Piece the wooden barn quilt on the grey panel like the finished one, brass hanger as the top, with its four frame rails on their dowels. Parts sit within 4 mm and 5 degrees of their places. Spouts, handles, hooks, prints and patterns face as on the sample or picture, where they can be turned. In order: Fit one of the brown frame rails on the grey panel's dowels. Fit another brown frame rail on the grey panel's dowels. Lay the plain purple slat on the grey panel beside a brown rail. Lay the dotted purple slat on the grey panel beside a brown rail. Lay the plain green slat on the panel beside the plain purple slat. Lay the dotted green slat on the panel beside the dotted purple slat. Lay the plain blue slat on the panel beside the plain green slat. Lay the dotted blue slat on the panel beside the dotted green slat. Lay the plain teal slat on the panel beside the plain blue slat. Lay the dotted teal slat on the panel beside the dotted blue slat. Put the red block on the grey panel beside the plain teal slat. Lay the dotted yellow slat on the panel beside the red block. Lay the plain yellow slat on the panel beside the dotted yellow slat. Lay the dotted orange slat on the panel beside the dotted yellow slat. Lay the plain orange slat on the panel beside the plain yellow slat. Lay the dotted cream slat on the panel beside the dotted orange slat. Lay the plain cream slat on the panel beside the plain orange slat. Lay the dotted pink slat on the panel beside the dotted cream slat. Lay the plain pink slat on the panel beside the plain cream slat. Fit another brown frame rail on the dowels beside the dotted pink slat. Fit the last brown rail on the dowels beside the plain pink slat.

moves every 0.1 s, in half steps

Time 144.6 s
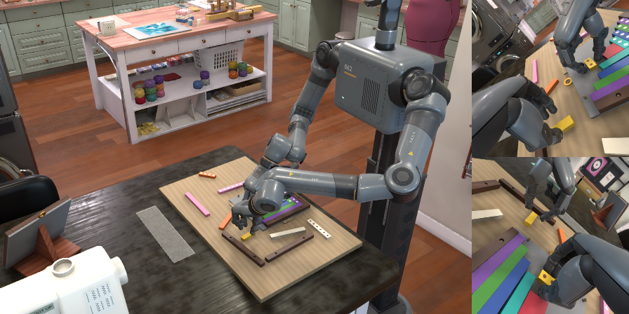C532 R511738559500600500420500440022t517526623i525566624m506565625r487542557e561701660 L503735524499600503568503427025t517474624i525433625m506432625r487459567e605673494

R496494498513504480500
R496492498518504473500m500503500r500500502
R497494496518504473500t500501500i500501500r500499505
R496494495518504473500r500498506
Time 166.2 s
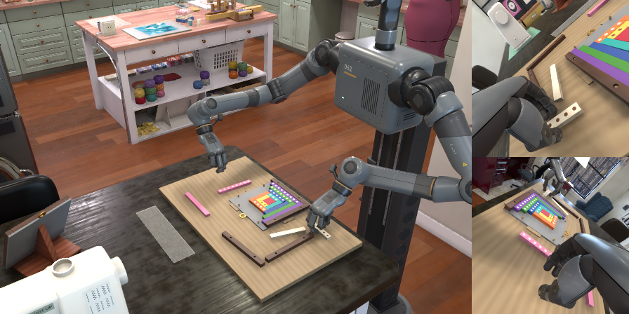C532 R475729608502600496549496413023t516527624i525567624m506567624r487540567e535681674 L561740530497600498585503552021t517472623i525435625m506435625r487459566e662682500

L500508500i499506500m500505500
Lt500496500i499506499m500505500e496496495
Lt500499500m500505500
Lt501497499i500502499m500501499
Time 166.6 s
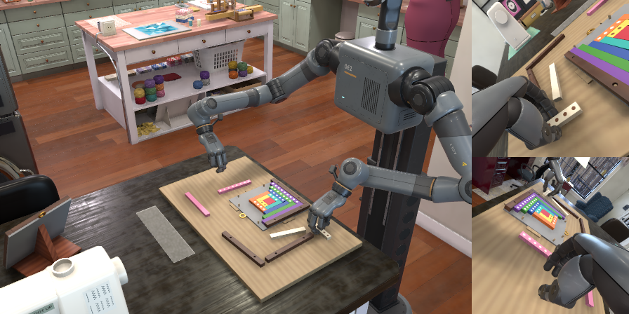C532 R475729608502600496549496413023t516527624i525567624m506567624r487540567e535681674 L561741530497600498585503552014t517470624i525440625m506440625r487459566e661681499

L500498500t501493498i500503499m500502498r500500498
L502484501t501490497i500505499m500503498r500500497
L497470501
L483470507t501491498m500504499r500500497
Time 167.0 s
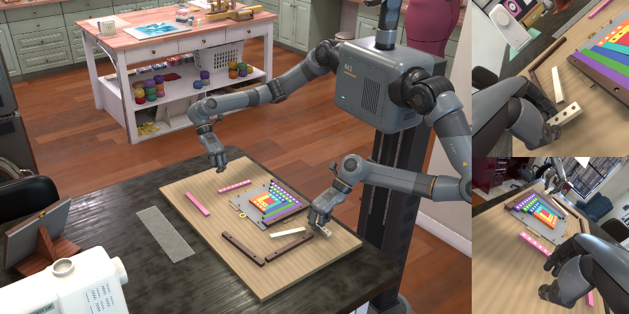C532 R475729608502600496549496413023t516527624i525567624m506567624r487540567e535681674 L560736531497600498585503552013t517469623i525440625m506439624r487459563e661681499

L465474516501498498500i500506498r500500497
L442482526
L421490536500498500500m500504498r500500497
L412496540e403544526
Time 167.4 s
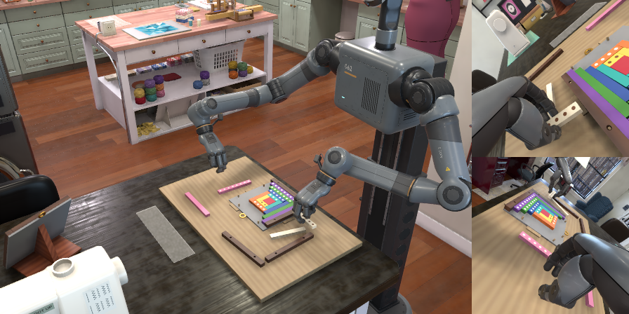C532 R475729608502600496549496413023t516527624i525567624m506567624r487540567e535681674 L546733537498600499585503553013t517469623i525440625m506440624r487459560e649689503

L410498539500498500500e400534527
L413500538500498500500r500499498e405526532
L415500537500498500500e409518536
L415500537499498502500e411512537
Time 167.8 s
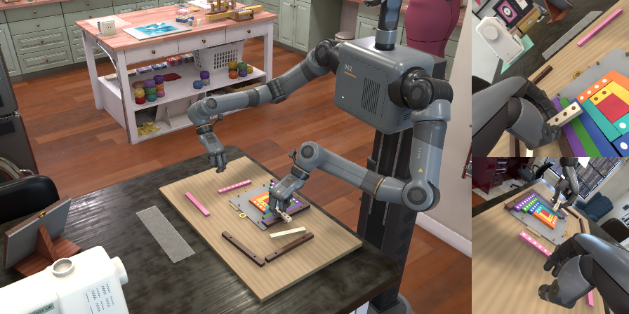C532 R475729608502600496549496413023t516527624i525567624m506567624r487540567e535681674 L528734545498600498584502555013t517469623i525440625m506440624r487458558e628695510

L413500538499498502500r500499499e412506540
L413502538e415498542
L415504537502498501500e423492541
L435506530
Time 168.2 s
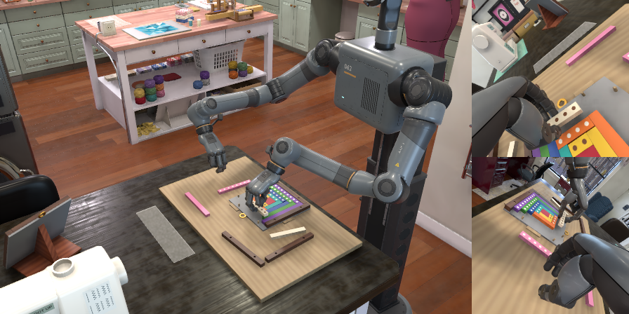C532 R475729608502600496549496413023t516527624i525567624m506567624r487540567e535681674 L511734553499600498583502556013t517469623i525440625m506440624r486458557e609695519

L456504520501498503500
L479502510
L495502502
L501500498500500500500
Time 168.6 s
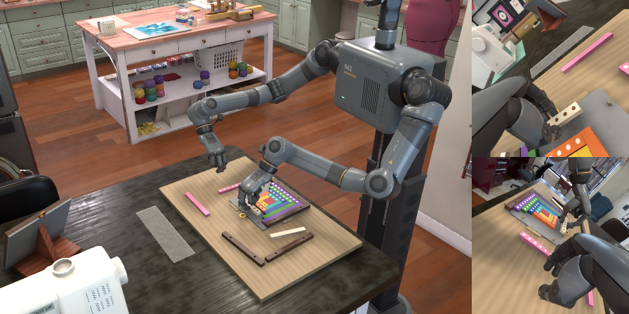C532 R475729608502600496549496413023t516527624i525567624m506567624r487540567e535681674 L505735556498600499583503556013t517469623i525440625m506440624r486458557e604694523

L501500498
hold
L501508498501498498500
L502514496504498497500t501493498i500504499m500503499
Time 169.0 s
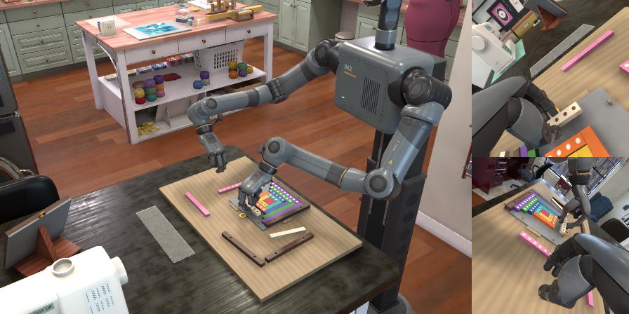C532 R475729608502600496549496413023t516527624i525567624m506567624r487540567e535681674 L505736555499600499582501557013t517469623i525440625m506440624r486458557e603694523

L501516498t500497500i500501500m500501500
L501514498t500501500i500499500m500499500
L500510500t500501500i500499500m500499500
L501506498t500502500i500498500m500498500
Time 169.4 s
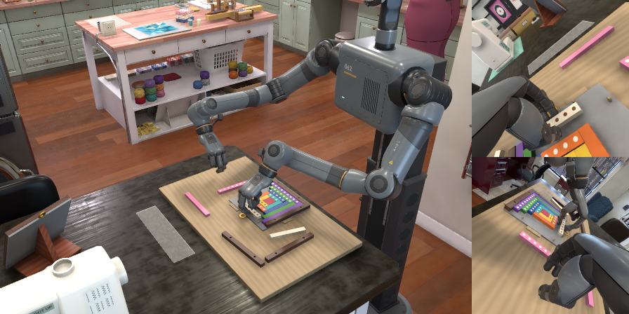C532 R475729608502600496549496413023t516527624i525567624m506567624r487540567e535681674 L505739555499600500582501557016t516471623i525439625m506438624r486458557e604694523

Lt500502500i500498500m500497500
Lt500503500i500497500m500496500
L500500500t500502500i500495500m500496500r500501504
Lr500501505
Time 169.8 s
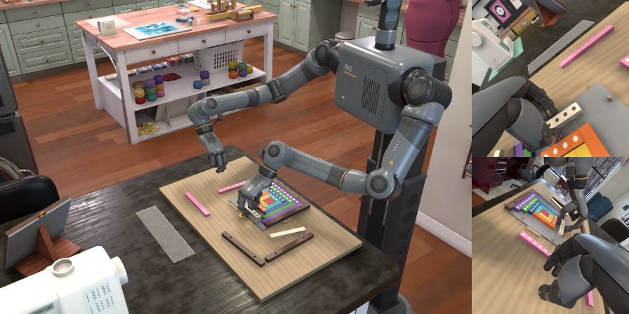C532 R475729608502600496549496413023t516527624i525567624m506567624r487540567e535681674 L505739555499600500582501557023t516474624i525434625m506434625r487458559e604694523

L500500500501500498500r500501505
L498498499507500490500r500501505
L496496498515500481500r500501505
L496494498517502475500e468480492
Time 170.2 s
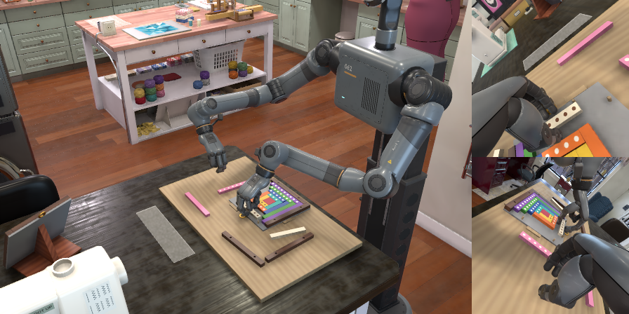C532 R475729608502600496549496413023t516527624i525567624m506567624r487540567e535681674 L505739555509599507582488557024t516474623i525433625m506433625r487460565e602694524

L496494498518502473500e462472482
L496496495518500473500
L496496498517500475500e467476494
L505496507510500485500
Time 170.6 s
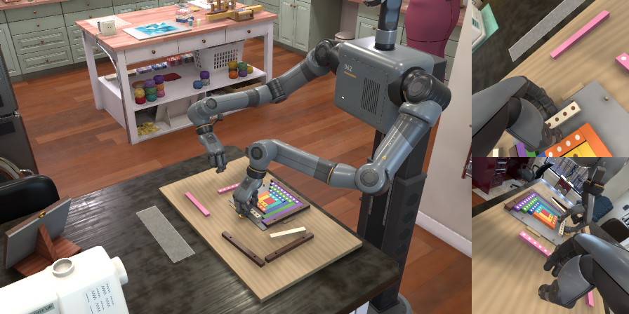C532 R475729608502600496549496413023t516527624i525567624m506567624r487540567e535681674 L505738555527594519578467553024t516474623i525433625m506433625r487460566e595688522

L515496515
L521498515
L522498509
L519500503
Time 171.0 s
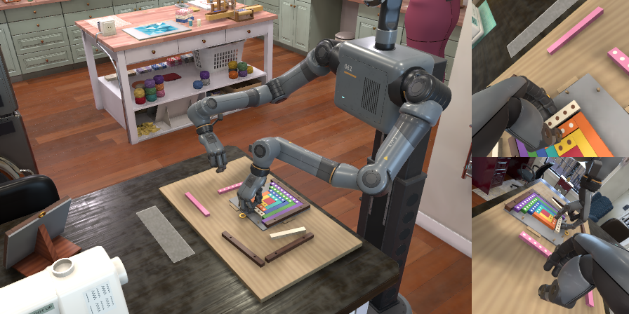C532 R475729608502600496549496413023t516527624i525567624m506567624r487540567e535681674 L509737558528594519578466553024t516474623i525433625m506433625r487460566e596689521

L508498502
L495486497
L487474491500502500500
L492474489501512503500
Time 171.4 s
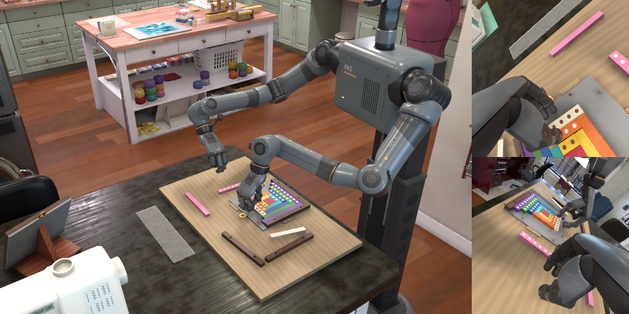C532 R475729608502600496549496413023t516527624i525567624m506567624r487540567e535681674 L508734557528594519579466552024t516474623i525433625m506433625r487460566e596689521

L504480488502522505500
L515490485503530506500
L519494481503534506500
L521498477503536508500e534494457
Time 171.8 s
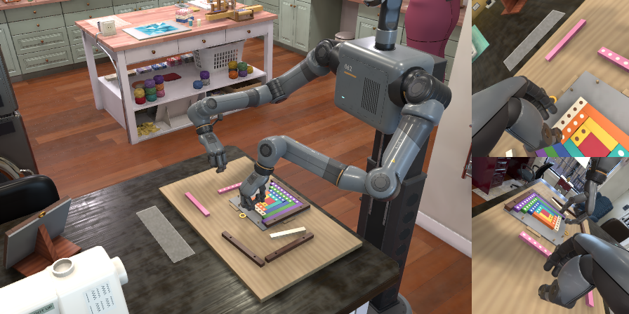C532 R475729608502600496549496413023t516527624i525567624m506567624r487540567e535681674 L511732553527595515590470532024t516474623i525433625m506433625r487460566e600688514

L520500479503536508500
L522500480503536508500
L520498479503536508500
L520500479503536508500
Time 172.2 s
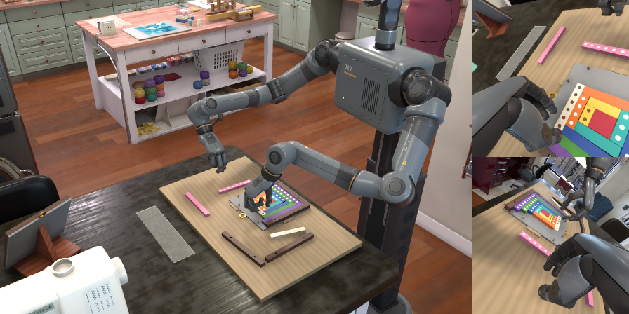C532 R475729608502600496549496413023t516527624i525567624m506567624r487540567e535681674 L515732548524597509597476505024t516474623i525433625m506433625r487460566e608687506

L522500480505536507500
L522500480505536507500
L520498479503536508500
L520500479503536508500
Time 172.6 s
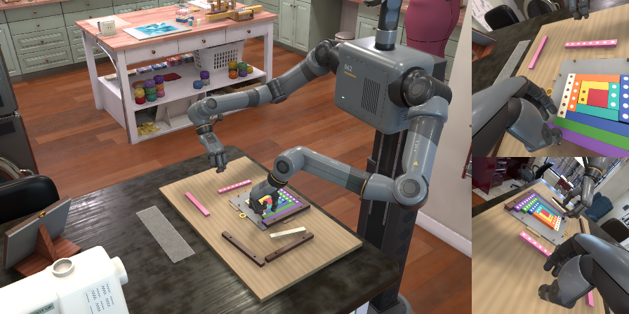C532 R475729608502600496549496413023t516527624i525567624m506567624r487540567e535681674 L520732544520598506596482478024t516474623i525433625m506433625r487460566e615684499

L520500479503536508500
L520500479503536508500
L520498479503536506500
L520500479503536506500
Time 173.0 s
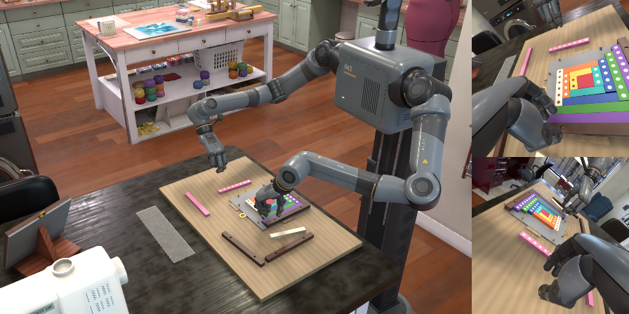C532 R475729608502600496549496413023t516527624i525567624m506567624r487540567e535681674 L524732539515599503587488452024t516474623i525433625m506433625r487460566e620680493

L520500479503536508500
L522500480503536508500
L523500478503536508500
L520498479503536508500
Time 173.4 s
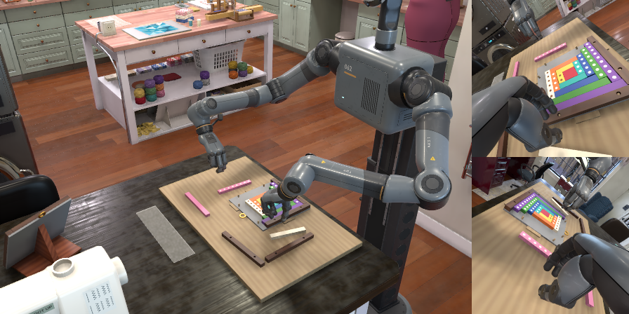C532 R475729608502600496549496413023t516527624i525567624m506567624r487540567e535681674 L528732534509600502571494430024t516474623i525433625m506433625r487460566e623675489

L520500479503536506500
L521500477503536506500
L521500477503536508500
L520504479503536508500
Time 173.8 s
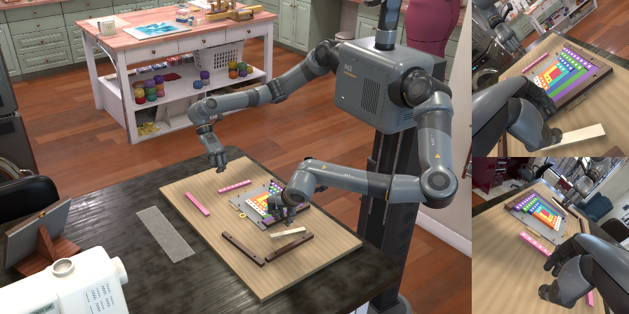C532 R475729608502600496549496413023t516527624i525567624m506567624r487540567e535681674 L532732530504600502550500413024t516474623i525433625m506433625r487460566e625672486

L520510479503536506500
L516514481503532506500
L511516488502526505500
L505512496501516503500
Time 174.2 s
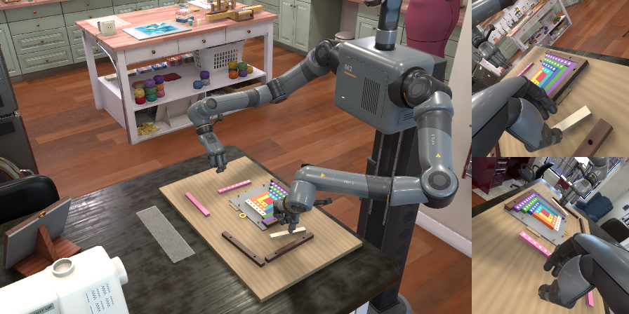C532 R475729608502600496549496413023t516527624i525567624m506567624r487540567e535681674 L535735526500600504530504405024t516474623i525433625m506433625r487460566e625671486

hold
hold
hold
L502512501
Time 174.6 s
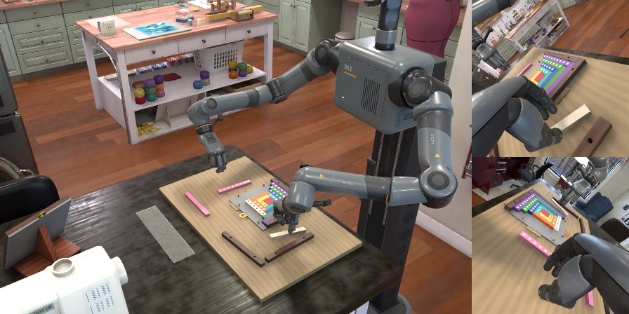C532 R475729608502600496549496413023t516527624i525567624m506567624r487540567e535681674 L535735527500600504529504404024t516474623i525433625m506433625r487460566e625671486

L503522499
L503526499
L500522500t500497500i500504500m500503500
L500514500t500495500i499506500m500505500
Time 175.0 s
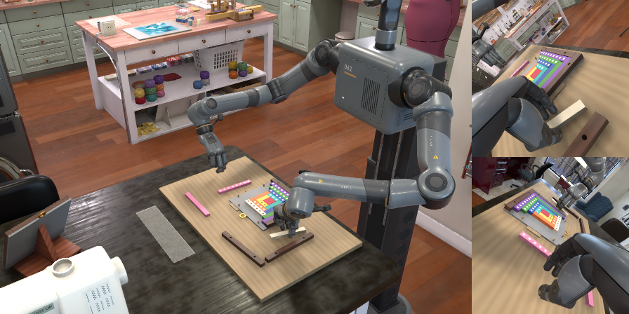C532 R475729608502600496549496413023t516527624i525567624m506567624r487540567e535681674 L535740527500600504529504404023t516473623i525434625m506434625r487460566e624673487

L500506500i499507499m500505500
L502502501t500496500i499506499m500505500
Lt501500500i500502500m500503500
Lt501496499i500502499m500501499
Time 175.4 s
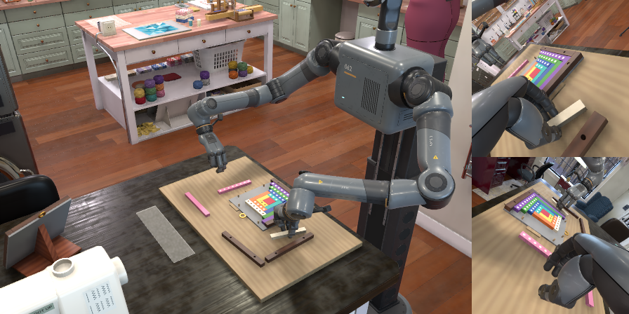C532 R475729608502600496549496413023t516527624i525567624m506567624r487540567e535681674 L536741527500600504529504404015t517471624i525439625m506439625r487460566e624673488

L500498500t501491498i500503499m500502499r500500497
L500486500t501489497i500505498m500503498
L499470502r500500497
L492468516500496500500t501490497i499506498m500505498r500500497
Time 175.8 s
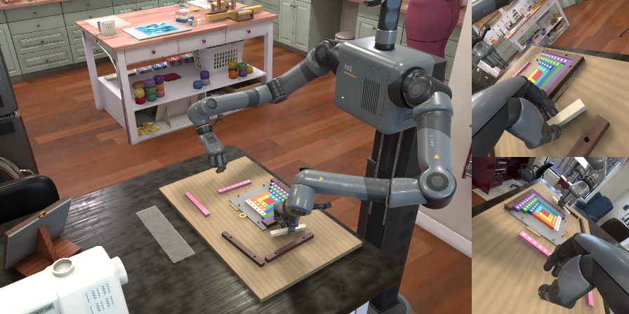C532 R475729608502600496549496413023t516527624i525567624m506567624r487540567e535681674 L535737527500600504529504405013t517468623i525439624m506439624r487460563e625672487

L483472534500492500500r500500497
L471482560500490500500r500500497
L461490579500488500500r500500497
L458496586500488500500e455516522
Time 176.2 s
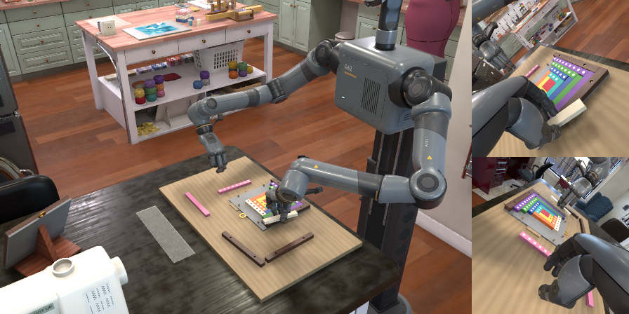C532 R475729608502600496549496413023t516527624i525567624m506567624r487540567e535681674 L529733541500600504537504407013t517468623i525439624m506439624r487460559e620674489

L457498588500488500500r500499498
L458498586500488500500
L458500586499488502500
L458500586499486502500r500499499
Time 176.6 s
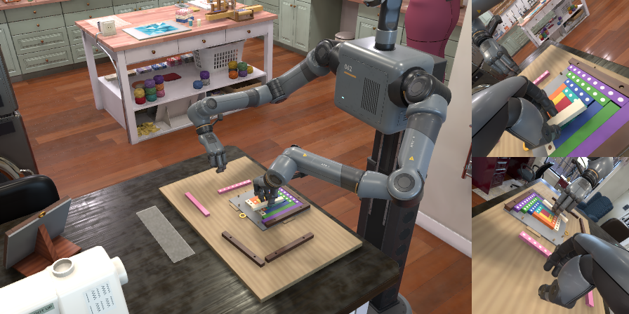C532 R475729608502600496549496413023t516527624i525567624m506567624r487540567e535681674 L519733560500600503545503411013t517468623i525439624m506439624r487459558e609678496

L459500587500486500500
L459502587502488501500
L460504583501488503500
L469504565499490502500
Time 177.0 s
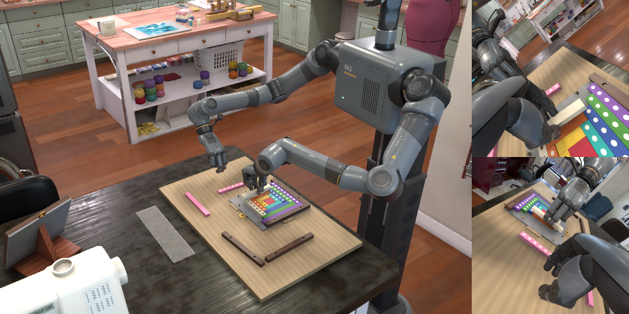C532 R475729608502600496549496413023t516527624i525567624m506567624r487540567e535681674 L511734578500600503554503416013t517468623i525439624m506439624r487458557e599682507

L480506544499492502500
L489504521
L497502505502498501500
hold
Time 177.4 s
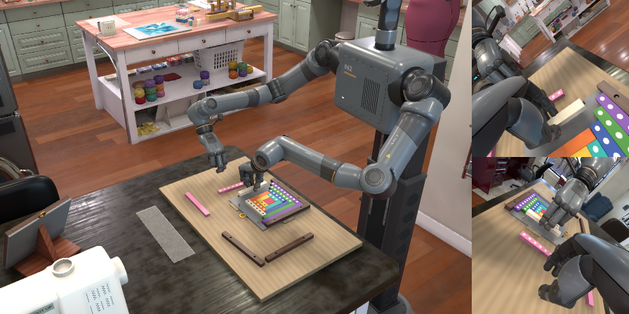C532 R475729608502600496549496413023t516527624i525567624m506567624r487540567e535681674 L509735582499600504556503417013t517468623i525439624m506439624r487458557e596684512

hold
L500508500
L500516500t500493498i500505499m500503499
L502520501t500498500i500502500m500501500
